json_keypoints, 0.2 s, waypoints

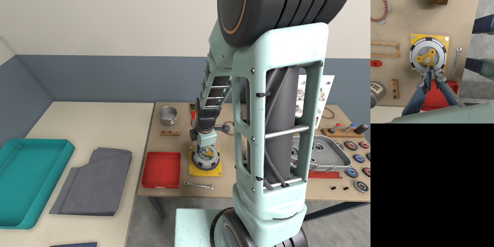R 354 76 120, 1 0 -100, -95 -32 -1, 9. Base. Camera -4 137 753, 63 1 -77, 2 -100 0
{"arm": {"points": [353.6, 75.6, 240.3, 368.0, 80.6, 120.4, 340.4, 71.3, 120.2]}, "base": [0.0, 0.0, 0.000]}

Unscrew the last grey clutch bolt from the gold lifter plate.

{"arm": {"points": [349.8, 70.3, 240.3, 354.8, 83.5, 120.4, 345.5, 58.7, 120.2]}, "base": [-0.1, 0.1, 0.000]}
